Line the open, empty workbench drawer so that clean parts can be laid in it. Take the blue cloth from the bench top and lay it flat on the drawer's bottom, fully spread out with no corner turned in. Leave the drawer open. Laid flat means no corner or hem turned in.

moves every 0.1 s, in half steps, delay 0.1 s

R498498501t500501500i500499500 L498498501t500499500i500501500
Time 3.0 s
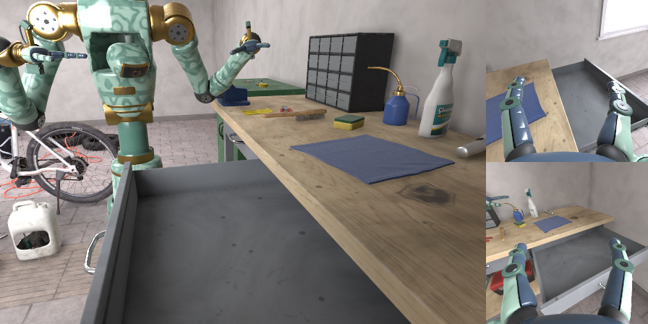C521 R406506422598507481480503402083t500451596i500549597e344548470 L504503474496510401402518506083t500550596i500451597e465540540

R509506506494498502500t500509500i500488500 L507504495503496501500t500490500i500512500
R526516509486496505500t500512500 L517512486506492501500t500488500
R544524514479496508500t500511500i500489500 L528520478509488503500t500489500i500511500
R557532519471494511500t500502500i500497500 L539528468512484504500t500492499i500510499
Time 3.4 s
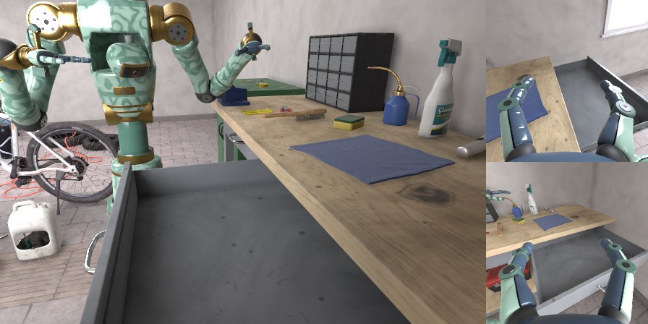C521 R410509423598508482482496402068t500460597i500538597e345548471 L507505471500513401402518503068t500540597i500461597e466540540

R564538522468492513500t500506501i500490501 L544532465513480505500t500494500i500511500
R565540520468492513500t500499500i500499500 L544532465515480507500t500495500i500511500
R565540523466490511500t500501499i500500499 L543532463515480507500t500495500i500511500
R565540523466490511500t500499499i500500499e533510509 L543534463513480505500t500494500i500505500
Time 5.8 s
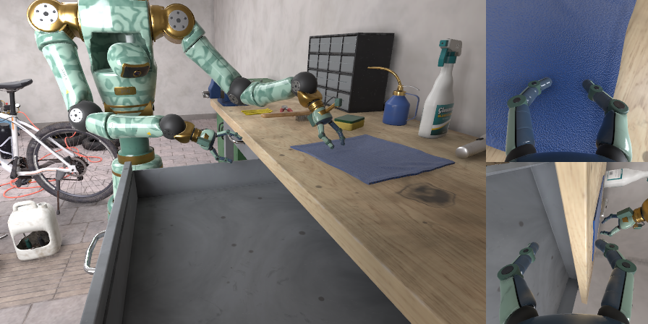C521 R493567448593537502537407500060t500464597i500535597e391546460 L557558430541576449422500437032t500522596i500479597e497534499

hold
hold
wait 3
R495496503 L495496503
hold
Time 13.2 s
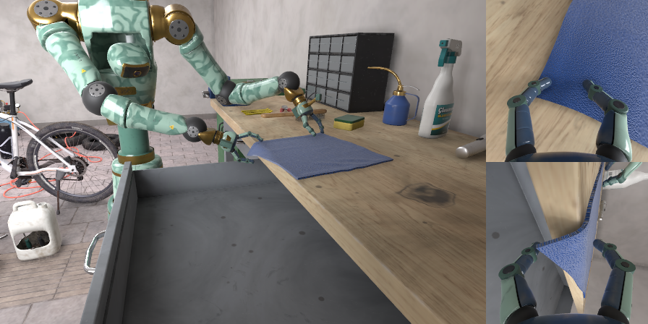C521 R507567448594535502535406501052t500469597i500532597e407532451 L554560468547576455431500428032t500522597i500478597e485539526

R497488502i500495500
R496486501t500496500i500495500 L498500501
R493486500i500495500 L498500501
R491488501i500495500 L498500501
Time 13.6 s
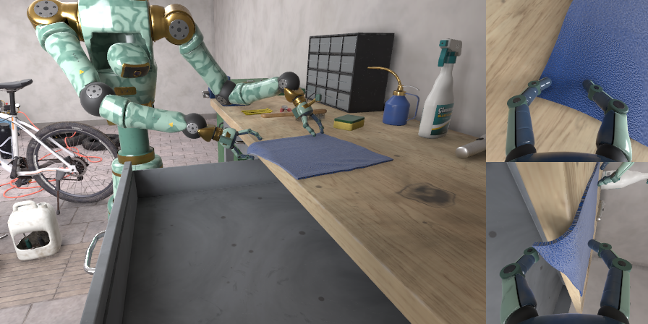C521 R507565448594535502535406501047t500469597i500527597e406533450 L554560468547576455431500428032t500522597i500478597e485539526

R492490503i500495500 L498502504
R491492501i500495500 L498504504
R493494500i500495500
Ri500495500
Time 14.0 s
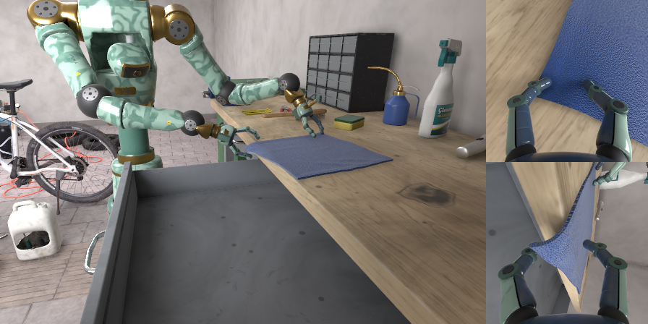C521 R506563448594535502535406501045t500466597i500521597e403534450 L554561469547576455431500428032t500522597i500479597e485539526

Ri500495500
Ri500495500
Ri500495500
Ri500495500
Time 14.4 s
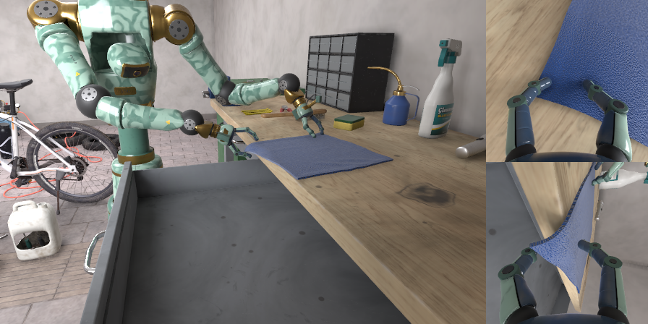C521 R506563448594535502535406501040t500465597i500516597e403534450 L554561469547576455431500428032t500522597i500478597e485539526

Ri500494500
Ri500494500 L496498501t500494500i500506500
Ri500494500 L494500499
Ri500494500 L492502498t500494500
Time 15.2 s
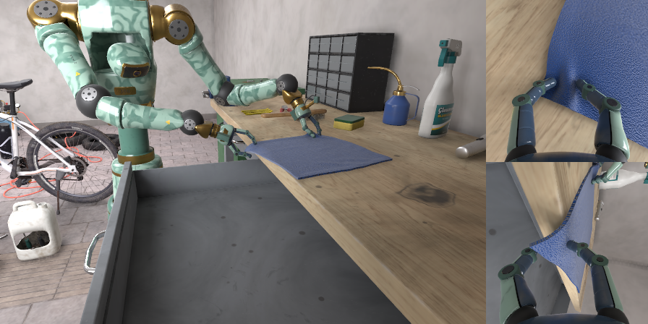C521 R506563448594535502535406501027t500465597i500504597e403534450 L552562468547576455431500428018t500513597i500484597e483540526

Rt500508499i500493496 Lt500494500i500506500
Rt500514499i500488492 Lt500494500i500506500
Rt500517498i500485489 Lt500494499i500507499
Rt500513498i500488492 Lt500494499i500507499
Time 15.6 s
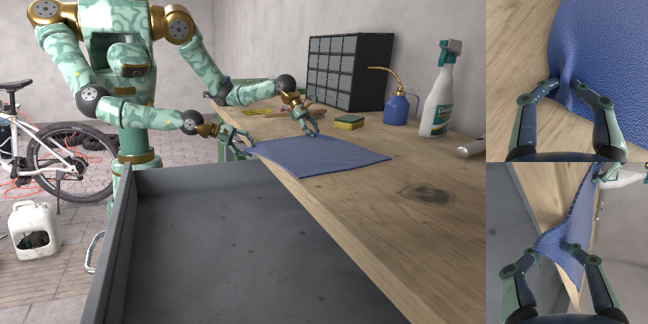C521 R506563448594535502535406501013t500472596i500495594e403534450 L551562467547576455431500428008t500507597i500488597e483541526

Rt500509498i500492496 Lt500494499i500507499
Lt500494499i500502499
R498492501t500509498 L497498499t500497499i500504499
R497474495i500492495e497492485 L497480492t500493496i500511495
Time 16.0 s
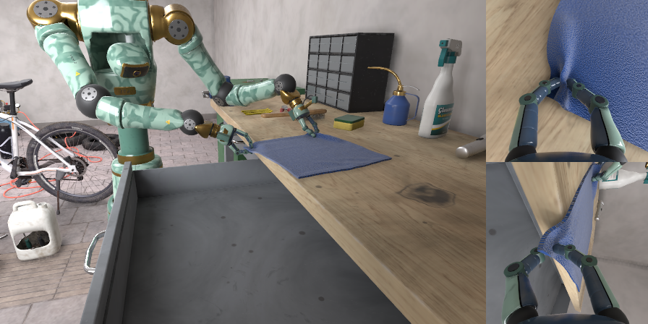C521 R506563448594535502535406501002t500478596i500490592e403534450 L551561467547576455431500428004t500504598i500488598e483541526

R495452486 L496456483t500490494i500518492
R496428476500502500500 L497430471499500498500t500487493i500521490
R496414469500504500500 L497416461498500497500t500488493
R495408465500504500500 L498412455498502497500
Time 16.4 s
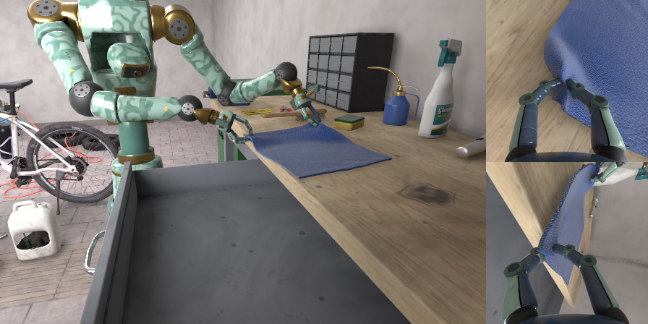C521 R505551444594535501535406500001t500478596i500490592e402532445 L551550462547576455431500428002t500503597i500490597e486539524

R495410462500504500500 L499412452496502498500
R495412462500504500500 L500414447496502498500e551464462
R495414462499506498500 L500416444497502495500e553458461
R494416460499506498500 L500416444497502495500
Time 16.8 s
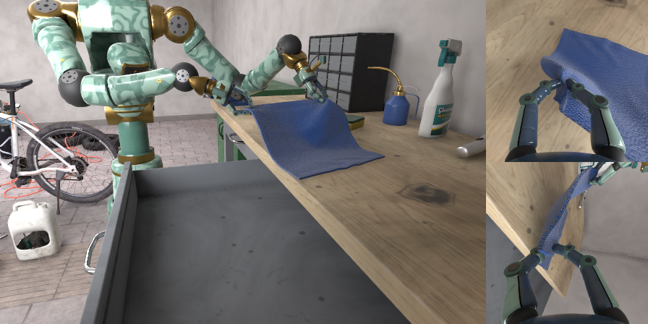C521 R505531435593535498535406499001t500477596i500490592e401524437 L551532450548574452430500429002t500503597i500490597e497533516

R496418459500506500500 L499418442495502496500
R495420457500508500500 L499420440495502496500
R496422459500508500500 L501422441495502496500
R495428462500506500500 L500430447495502496500
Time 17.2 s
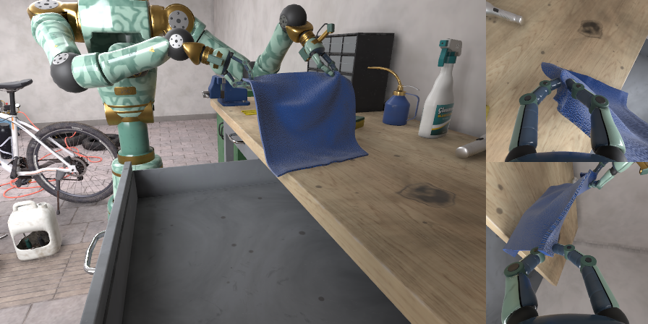C521 R504513425593535493535406497001t500477596i500490592e402515431 L552514437550571449429500430002t500503597i500490597e507523505

R496438469499506498500 L500440454497502495500
R496452476 L499450464
R496466483500502500500 L497464475496500498500
R497482492500502500500 L496480488
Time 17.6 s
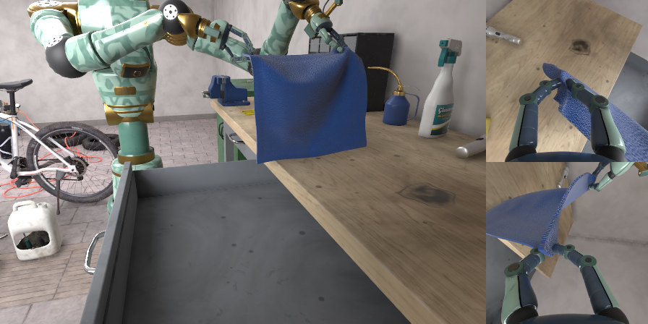C521 R504501418593535489535406496001t500477596i500490592e404506428 L552502427551568447428500431002t500503597i500490597e512513496

R497492499
hold
hold
hold
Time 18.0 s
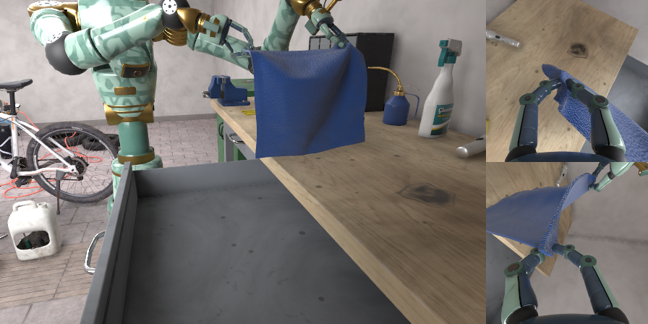C521 R504500417593535489535406496001t500477596i500490592e404505427 L552500426551567447428500431002t500503597i500490597e512512494

hold
L496500501
hold
hold
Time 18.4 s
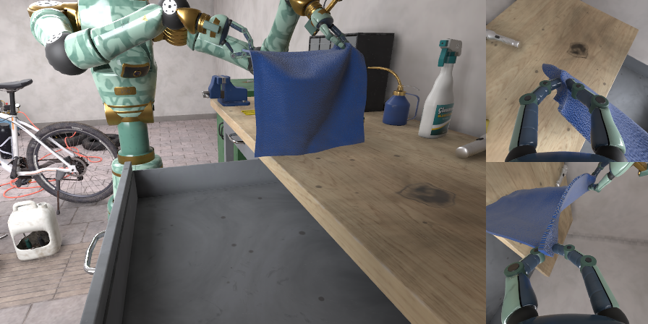C521 R504500417593535489535406496001t500477596i500490592e404505427 L552501425551567447428500431002t500503597i500490597e512512494

hold
hold
hold
hold
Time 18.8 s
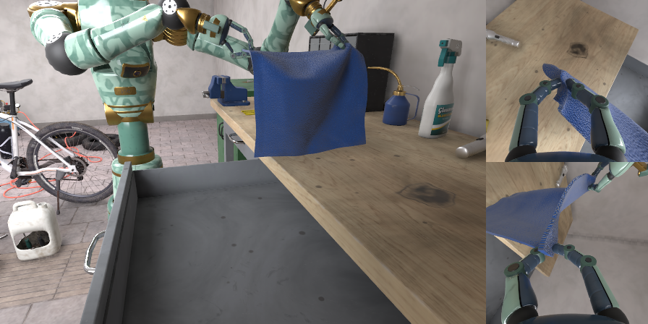C521 R504500417593535489535406496001t500477596i500490592e404505427 L552501425551567447428500431002t500503597i500490597e512512494

hold
hold
hold
hold
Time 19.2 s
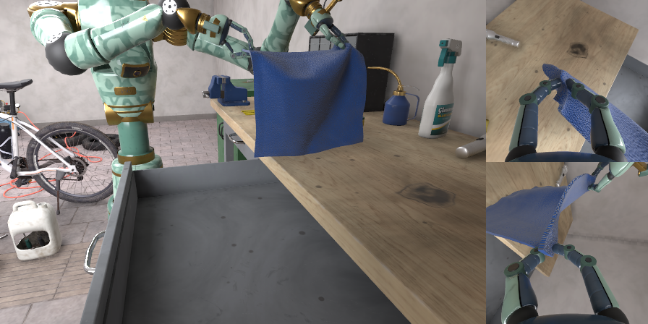C521 R504500417593535489535406496001t500477596i500490592e404505427 L552501425551567447428500431002t500503597i500490597e512512494

R479498483501504502500 L478498486
R458498464501510502500 L458498464500502500500
R440500445501516502500e454502476 L440496445
R430500434499518503500 L431496436
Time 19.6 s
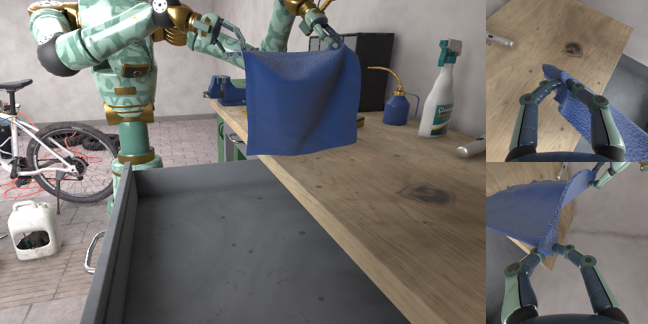C521 R498500411592536484535407494001t500477596i500490592e401506426 L546501420551568446427500431002t500503597i500490597e511512491

R427500429499520503500 L428500431500502500500
R427502426502520503500 L425502428
R429504425502522503500 L427502426499502498500
R432508423501524504500 L430504424e468496432
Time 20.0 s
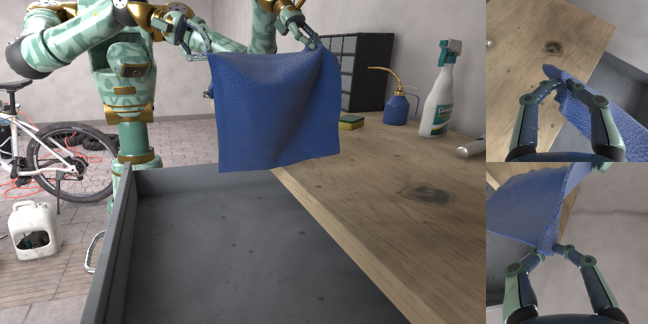C521 R483501395587539471536408487001t500477596i500490592e388506420 L530501404550568446427500432002t500503597i500490597e506513477

R435510421501524504500 L432508423500502500500e464492435
R439512418502524503500 L438512421
R446518416502526503500 L447518420500502500500
R458528415502530503500 L456528419
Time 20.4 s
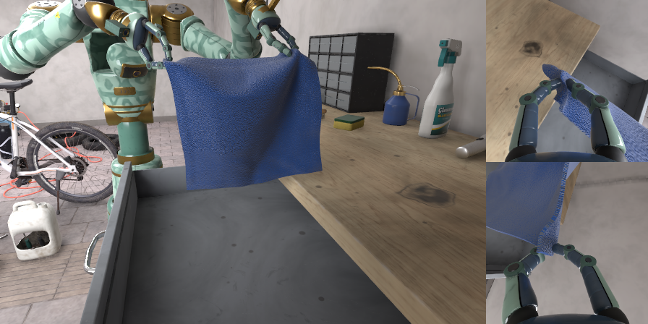C521 R469504376579542455536409479001t500477596i500489592e380507418 L516504386550568445426500433002t500503597i500490597e498512462

R478542416503532505500 L475542422
R496556420503532505500 L493554427500502500500
R506568432503530505500 L503570437
R507580447505526507500 L503582452500502500500
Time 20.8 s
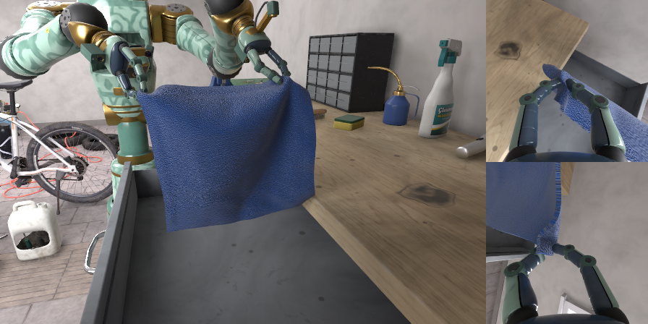C521 R465515357565546439533411468001t500477596i500489592e384506419 L512515368549568445425500434002t500503597i500490597e488510452

R500590476505518507500 L500592478501502502500
R495596506507512507500 L495594506502502503500
R486590536510510508500 L489588537505504504500e508548533
R480578563512510511500 L483578560506506505500
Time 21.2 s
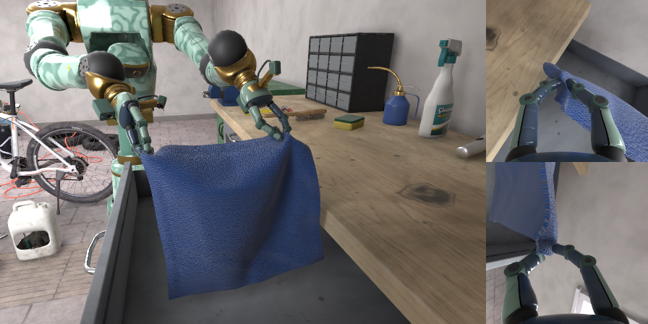C521 R465536353554552434533415460001t500477596i500489592e395509424 L512536365547570445424500435002t500503597i500490597e482513450

R477566579512510511500e459554511 L478568576506504505500
R474558586514510510500e459550514 L474558586506504505500
R474558586517510510500 L476556588507506507500
R478560584517510510500 L478560584509506506500
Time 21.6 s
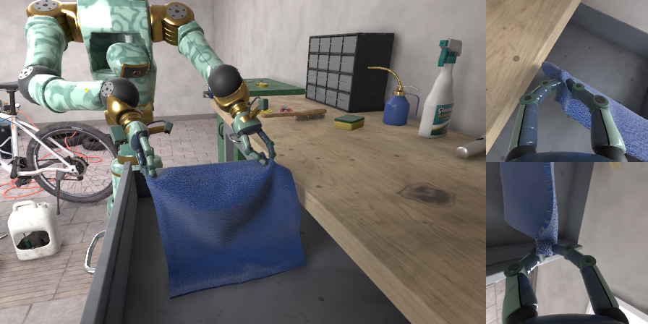C521 R461551370544563436536422448001t500477596i500489592e386521427 L508551382542574447422500438002t500503597i500490597e488528465

R479564578515510511500 L479566578509506506500
R478568574517512510500 L479570575509506506500e510524566
R481572571518512509500 L480574573509506506500e509518562
R482574569520512511500 L480576570509506506500
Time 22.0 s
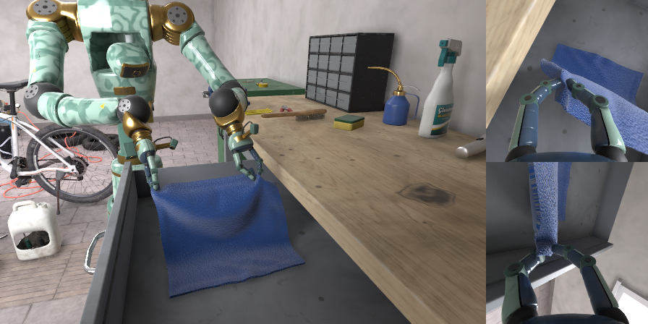C521 R456566387534574442536433435001t500477596i500489591e383531434 L504566399536580451419500442002t500503597i500490597e491535482

R481574567518512512500 L481576567509506506500
R479574568517510510500t500511497 L481576567509506506500
R480572570517510507500i500494496 L480576570509506506500
R480568570516510506500 L480572570506506505500
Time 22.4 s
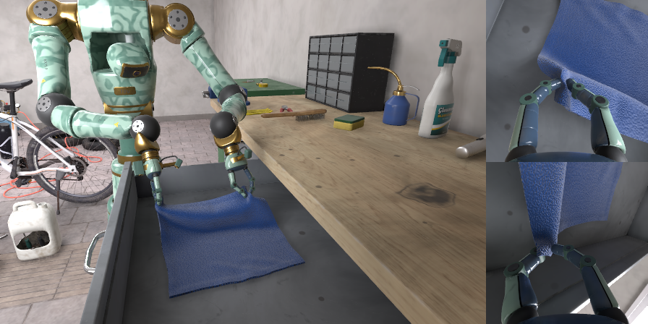C521 R452584402523584451535446424001t500477596i500489591e383538442 L500584414529584455416500446002t500503597i500490597e491539495

R482558566513508505500e498520528 L481560564505504504500e498504543
R484546557509506503500 L484550557504504502500
R486532544507504503500 L488538545504504502500
R490520531504502502500 L491524533
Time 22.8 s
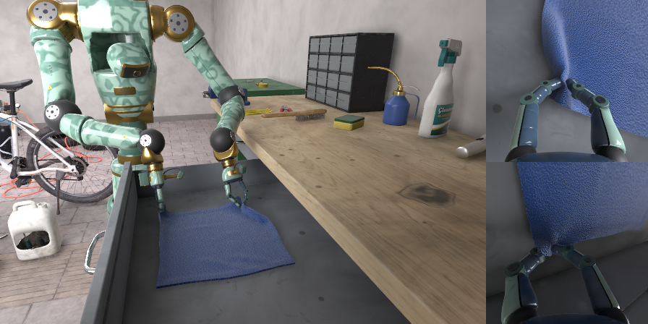C521 R449596416517589457532454417001t500477596i500489591e382543449 L496597428525587457414500449002t500503597i500490597e490540505

R494510516 L494510516
L496502505
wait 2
Li500519491
Rt500509498i500502500 Lt500495497i500512495
Rt500506500i500517505 Lt500510500i500498499
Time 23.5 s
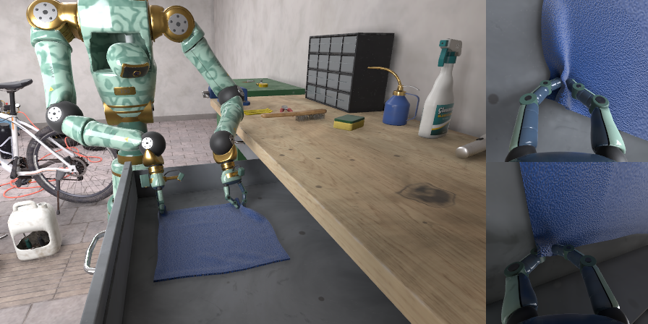C521 R448598419516589458533455417000t500478596i500489591e382545451 L496600431525587458414500449002t500503597i500490597e490541508

Rt500504500i500527506 Lt500519500i500488500
Rt500503500i500528505 Lt500520500i500485500
Lt500518499i500484500
Ri500509500 Lt500513498i500487499
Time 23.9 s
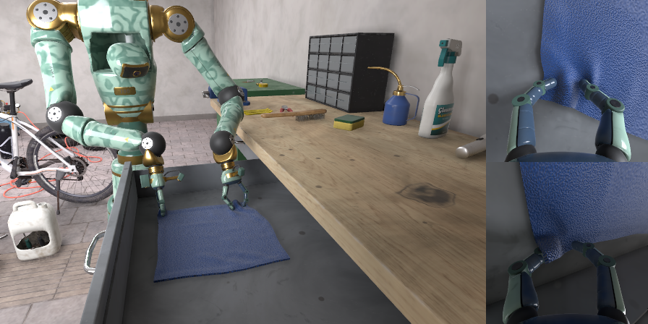C521 R448598419516589458533455417020t500482596i500513597e382545451 L495600431525587458414500449027t500520597i500482597e490541508

L498498501t500509499i500490499
hold
Ri500499500 Lt500497501i500505500
R497498502 Lt500489500i500515499
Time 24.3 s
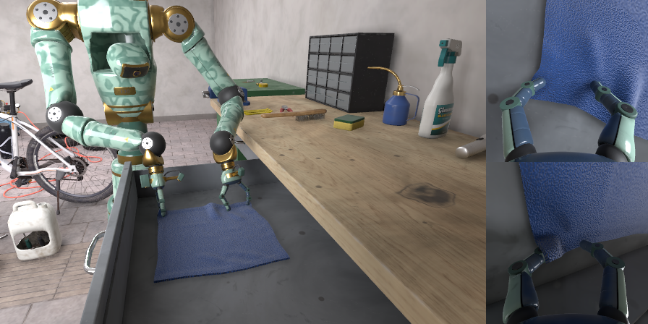C521 R448598419516589458532455417026t500482596i500518596e382545451 L495600431525587458414500449047t500530595i500472596e490541508

Lt500484498i500522496
R498496501 L497494502
R498478504 L495478503t500491498
R496456508499500498500 L493456507499500498500t500496500i500504500
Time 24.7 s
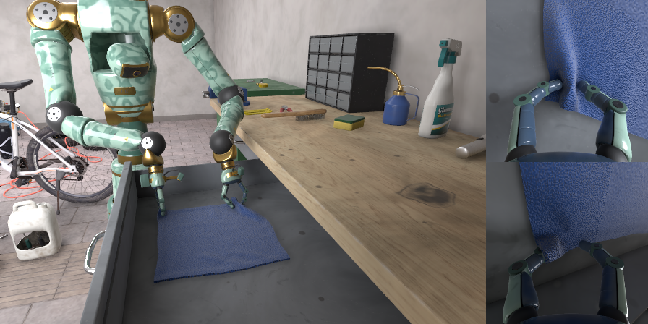C521 R448597419516589458532455417025t500482596i500517596e381545451 L495599431525587458414500449012t500515594i500492593e490541508

R495434511495500496500 L490434510496500498500t500499501i500499502
R495418511491500497500 L486416507492500496500t500500502i500498503e524476517
R495412511488500496500 L485408506491500494500i500498502e526474513
R496412508488502496500 L486406505491500494500t500500501i500498501
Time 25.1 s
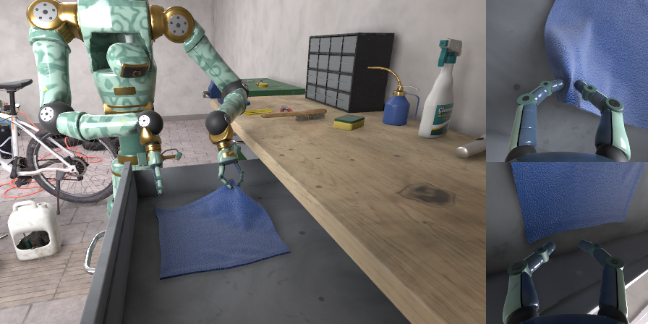C521 R448582421518587454532450419025t500482596i500517596e378545450 L493583432527585454414500449010t500513595i500492595e494537512

R496412508487502495500e497490482 L483408504491500494500t500506501i500490502
R497414507487500495500e501488480 L483410504491500494500t500511501i500485502
R496422505487500495500e505488482 L485418503491500494500i500487501
R496432505488500494500 L487428502491500494500
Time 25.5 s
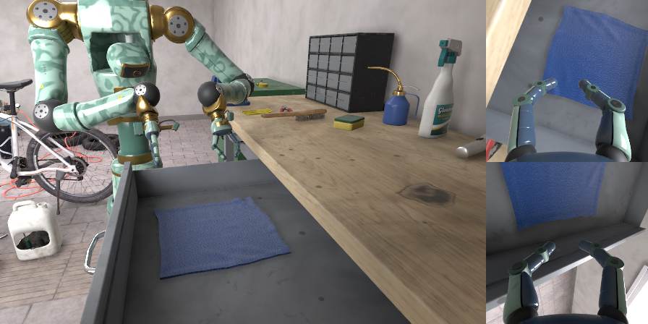C521 R447563422521581445529442424025t500482596i500517596e377543446 L490563433531580449414500449027t500520596i500482597e498532514

R498448504491500497500 L488442501492500496500
R498462504493500497500 L491458501
R498478504 L496478501497500499500
R498492501
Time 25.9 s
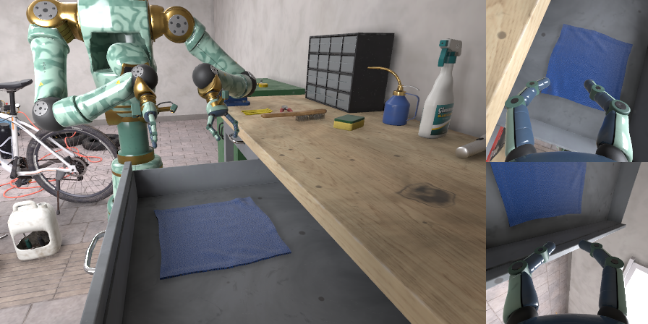C521 R447552422523577440527436428025t500482596i500517596e378541444 L489552433532577445414500449036t500524597i500477597e500531513

hold
hold
hold
hold
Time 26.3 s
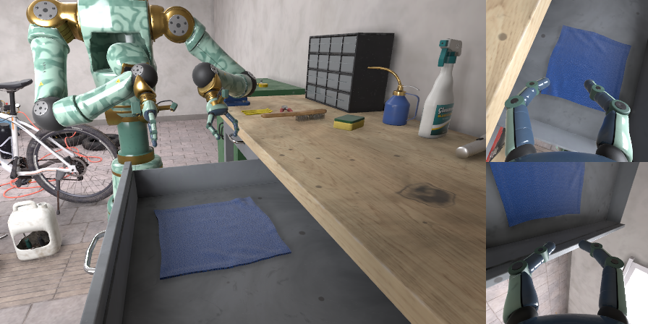C521 R447552422523577440527436428025t500482596i500517596e378541444 L489552433532577445414500449036t500524597i500477597e500531513

hold
hold
hold
hold
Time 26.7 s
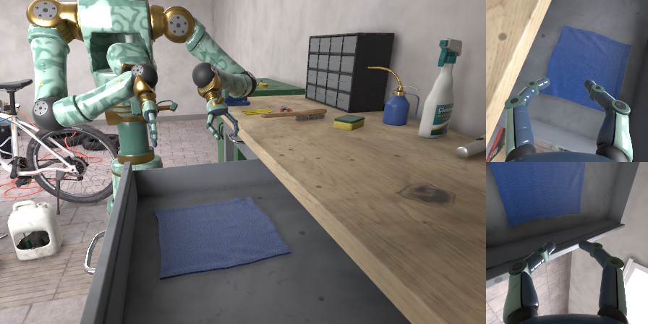C521 R447552422523577440527436428025t500482596i500517596e378541444 L489552433532577445414500449036t500524597i500477597e500531513

hold
hold
R498498501
done
